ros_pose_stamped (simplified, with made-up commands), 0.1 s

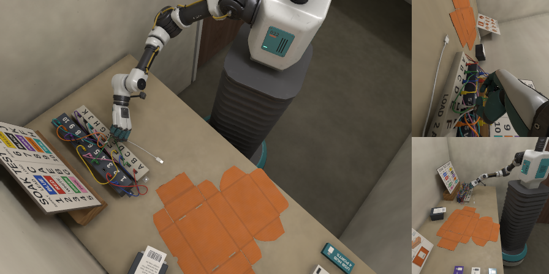R 486 -442 925, 64 -25 -72, 55 80 22, 4, tips 18 34 106, 18 60 108, 6 44 74, -10 40 66, -21 39 59. Base. Camera 821 -30 2041, -41 -7 -91, -39 91 11
pose: {position: {x: 0.4858, y: -0.4419, z: 0.9250}, orientation: {x: 0.313, y: 0.874, z: -0.010, w: 0.372}}
gripper: {position: 0.0035}
thumb: {thumb_x: 0.0179, thumb_y: 0.0336, thumb_z: 0.1065}
index: {index_x: 0.0181, index_y: 0.0604, index_z: 0.1076}
middle: {middle_x: 0.0062, middle_y: 0.0437, middle_z: 0.0744}
ring: {ring_x: -0.0096, ring_y: 0.0401, ring_z: 0.0656}
little: {little_x: -0.0210, little_y: 0.0388, little_z: 0.0593}
base: {forward: 0.0000, left: 0.0000, turn_left: 0.000}

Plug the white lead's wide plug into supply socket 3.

pose: {position: {x: 0.4766, y: -0.4480, z: 0.9363}, orientation: {x: 0.342, y: 0.882, z: -0.029, w: 0.322}}
gripper: {position: 0.0038}
thumb: {thumb_x: 0.0178, thumb_y: 0.0336, thumb_z: 0.1065}
index: {index_x: 0.0181, index_y: 0.0605, index_z: 0.1072}
middle: {middle_x: 0.0061, middle_y: 0.0441, middle_z: 0.0743}
ring: {ring_x: -0.0097, ring_y: 0.0401, ring_z: 0.0657}
little: {little_x: -0.0207, little_y: 0.0389, little_z: 0.0593}
base: {forward: -0.0001, left: 0.0000, turn_left: 0.000}
